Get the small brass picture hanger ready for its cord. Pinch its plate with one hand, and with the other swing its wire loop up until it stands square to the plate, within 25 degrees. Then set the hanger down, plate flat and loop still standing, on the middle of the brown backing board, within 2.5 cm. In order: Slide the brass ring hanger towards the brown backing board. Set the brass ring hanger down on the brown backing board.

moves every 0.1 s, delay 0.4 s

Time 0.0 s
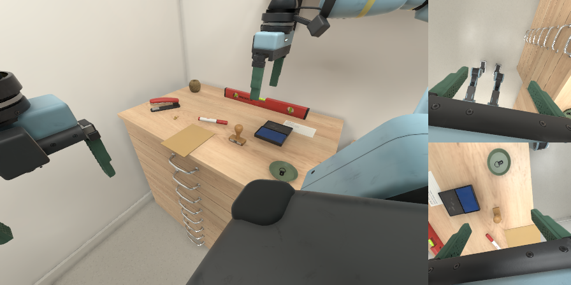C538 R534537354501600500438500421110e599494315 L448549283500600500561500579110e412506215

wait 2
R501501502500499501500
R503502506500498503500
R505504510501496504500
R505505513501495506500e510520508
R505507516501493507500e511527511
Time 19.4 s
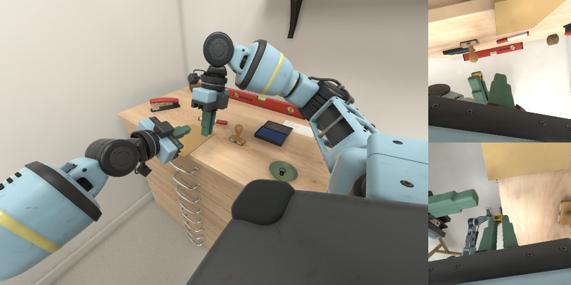C538 R495567348487597480554524581011e573543348 L482564351554525581430459559000e422553235

R476511538511500493500 L484493475500500500540e478491477
R477517537510500494500 L485493475500500500540e480493478
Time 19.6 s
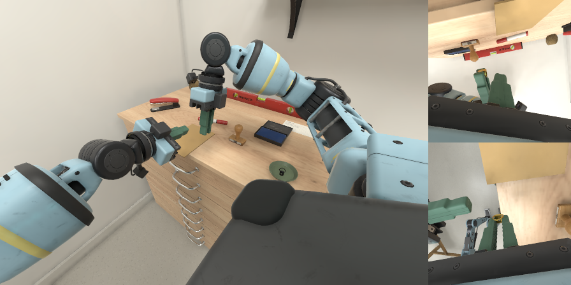C538 R493568351488598482554522581011e571543349 L480563348554525581430459559000e420552233

R479523531508500496500 L486493477500501500531e482494478
R485530522 L489495482e487497483
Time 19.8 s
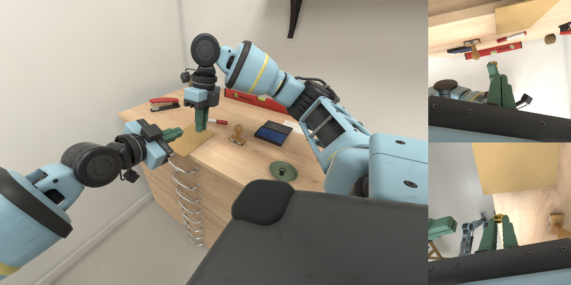C538 R489569357492599487555515582011e565544350 L476562343554525581431459559008e415549229

R490534515 L493496489e492498489
R494530509501500500500 L498499495e496500494
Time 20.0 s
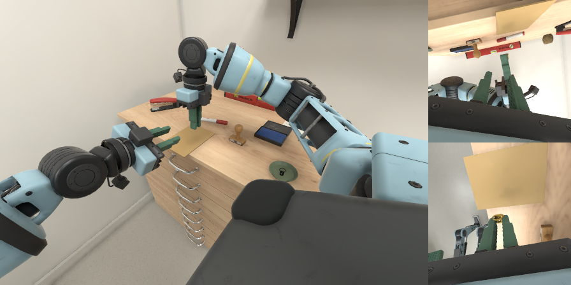C538 R484572366497600495555506583011e558544351 L473560337554524581430459559036e410547225

R497523505 Le499501498
R498514503 L500499500
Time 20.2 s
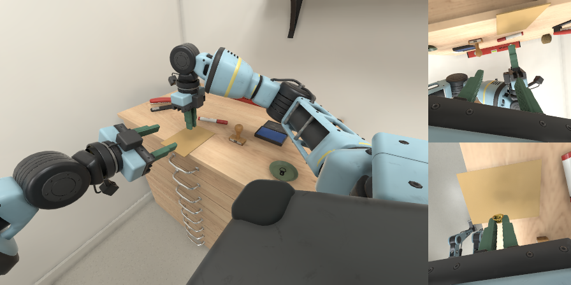C538 R480577372500600499555501583011e552545352 L469558333554524581431459559060e406545220

R500511501
R500507500
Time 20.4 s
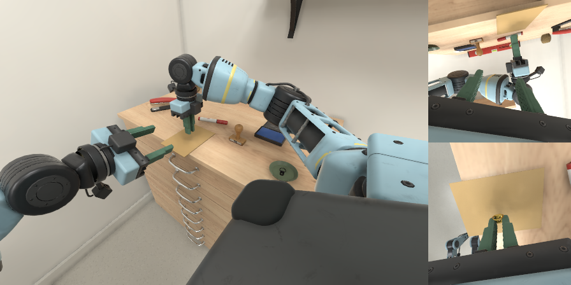C538 R478585374500600499555500583011e550547352 L468558331554524580431459559060e404544217

R500506500
hold
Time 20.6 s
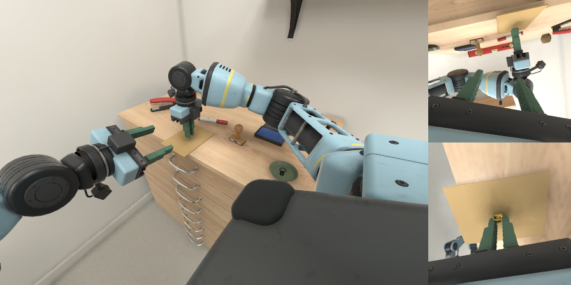C538 R478589375500600500555500583011e549549352 L468558331554524580431459559060e404545217

hold
R500501500
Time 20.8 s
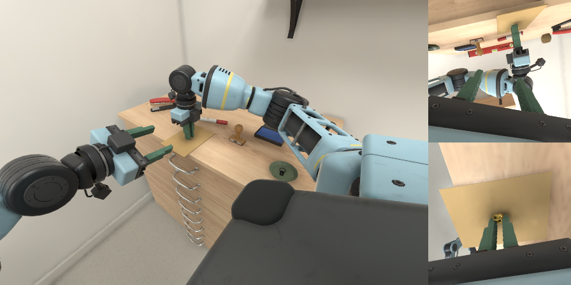C538 R477591375500600500555500583011e549550352 L468558331554524580431459559060e404545217

R500500500
hold
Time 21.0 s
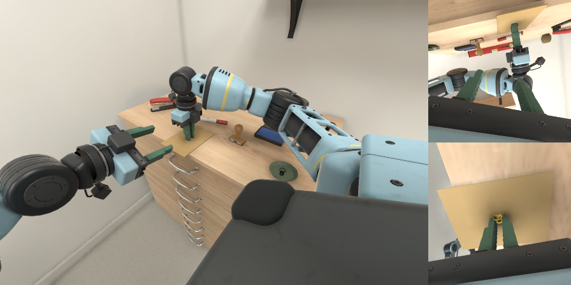C538 R477592375500600500555500583011e550550352 L468558331554524580431459559060e404545217

R500500500500500500517
hold
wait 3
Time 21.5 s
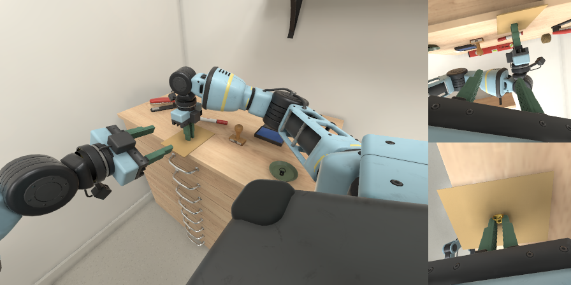C538 R477592375500600500555500583011e550550351 L468558331554524580431459559060e404545217

R500499500
R500498500
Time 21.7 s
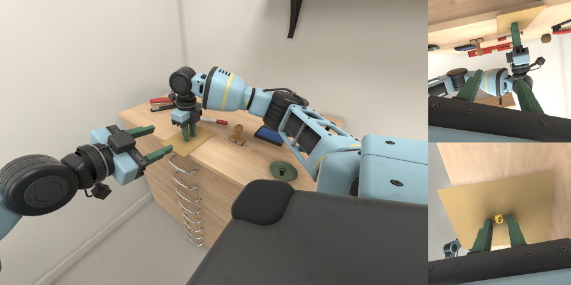C538 R477592375500600500555500583028e550550352 L468558331554524580431459559060e404545217

R500493500
R500487500
R500476500
R500467500
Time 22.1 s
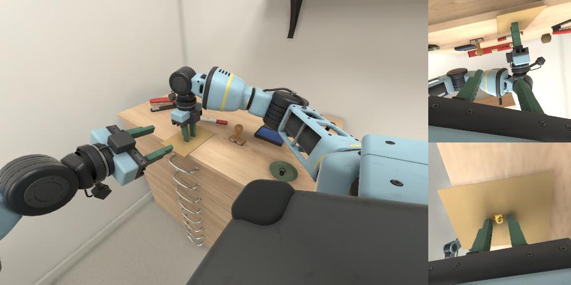C538 R477591375500600500555500583028e550550351 L468558331554524580431459559060e404545217

R500461500e493480501
R500461499e496476500
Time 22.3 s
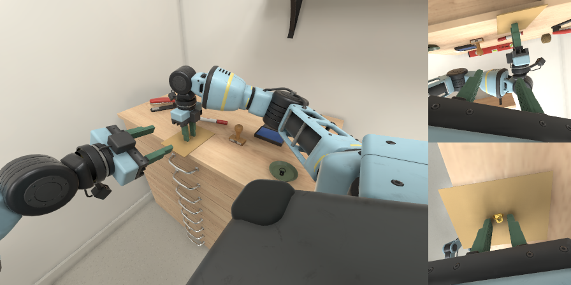C538 R477590375500600500555500583028e549550352 L468558331554524580431459559060e404545217

R500469499e496476500
R500480500e500482499
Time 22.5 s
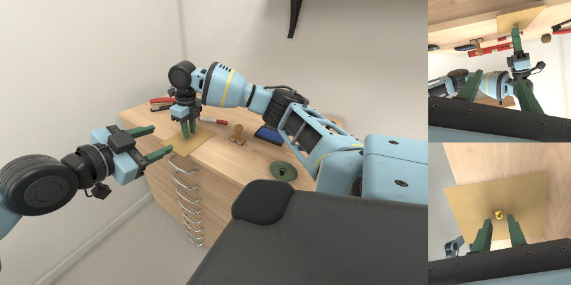C538 R477586375500600500555500583028e549548352 L468558331554524580431459559060e404545217

R500491501
L500500500
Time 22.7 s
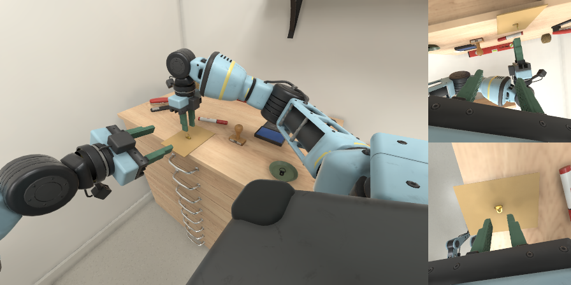C538 R477577375500600500555500583028e548544352 L468558331554524580431459559060e404545217

R500501500
hold
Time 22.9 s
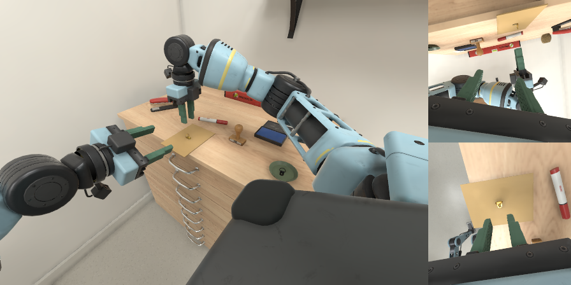C538 R477570375500600500555500583028e547539352 L468558331554524580431459559060e404545217

hold
hold
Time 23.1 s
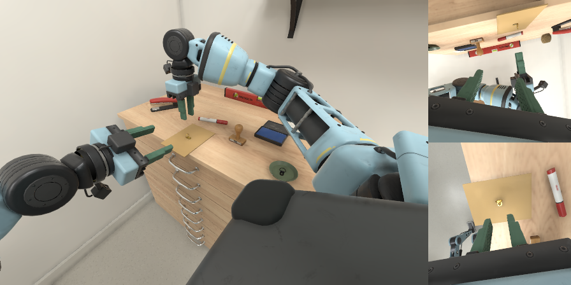C538 R477568375500600500555500583028e547537352 L468558331554524580431459559060e404545217

hold
hold
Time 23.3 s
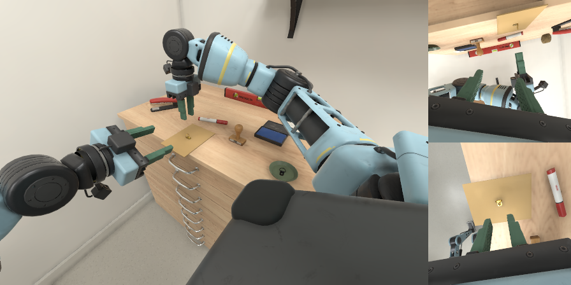C538 R477568375500600500555500583028e547537352 L468558331554524580431459559060e404545217

hold
hold
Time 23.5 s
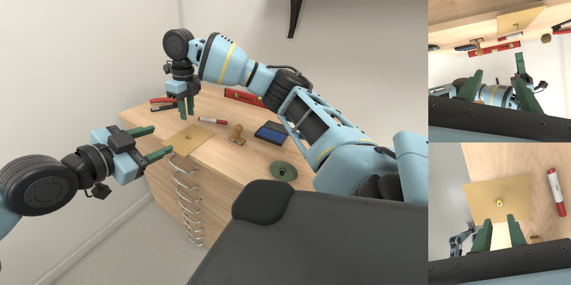C538 R477568375500600500555500583028e547537352 L468558331554524580431459559060e404545217

hold
hold
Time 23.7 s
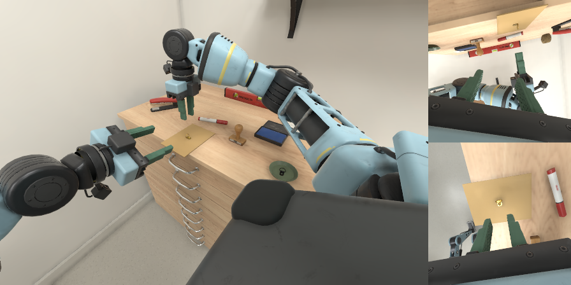C538 R477568375500600500555500583028e547537352 L468558331554524580431459559060e404545217

hold
hold
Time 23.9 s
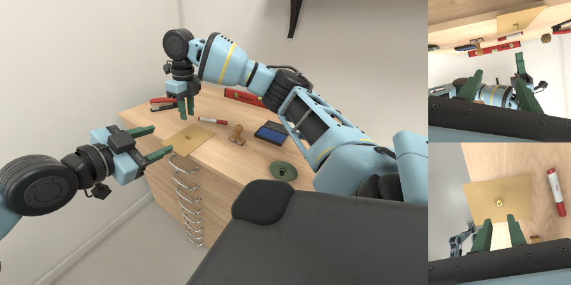C538 R477568375500600500555500583028e547537352 L468558331554524580431459559060e404545217

done
